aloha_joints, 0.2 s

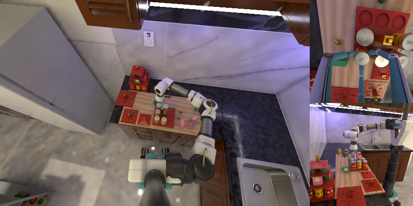R joints 76 26 -86 81 -102 86 86, 545 -31 108, -2 1 -100, -85 52 2, 46, tips 0 -26 199, 25 15 199, -28 16 200. Torso joints 481. Base. Camera 43 -5 1136, 46 1 -89, 2 -100 0
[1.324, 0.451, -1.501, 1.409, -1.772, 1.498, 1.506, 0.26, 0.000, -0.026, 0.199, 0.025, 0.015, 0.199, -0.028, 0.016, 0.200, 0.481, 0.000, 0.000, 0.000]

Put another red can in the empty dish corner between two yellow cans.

[1.325, 0.452, -1.500, 1.411, -1.771, 1.500, 1.507, 0.27, 0.000, -0.028, 0.199, 0.026, 0.016, 0.199, -0.029, 0.017, 0.200, 0.481, 0.000, 0.000, 0.000]
